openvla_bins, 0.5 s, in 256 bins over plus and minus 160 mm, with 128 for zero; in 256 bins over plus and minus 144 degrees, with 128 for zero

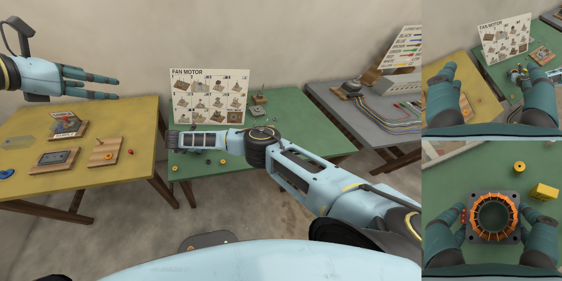R -75 20 728, 27 10 96, 88 37 -29, 87, tips 19 -53 131, 19 50 132, -19 49 132, -19 -45 132. L -305 -151 369, 35 -24 90, 90 34 -26, 112, tips 19 66 131, 19 -66 131, -19 -66 131, -19 66 131. Base. Camera 1442, 0 -61 -79

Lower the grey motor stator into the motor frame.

128 115 99 123 122 119 163 128 128 128 128 128 128 128 128 128 128 128 128 128 128 128 128 128 128 255 128 128 128 128 128 128 128 128 128 128 128 128 128 128 128
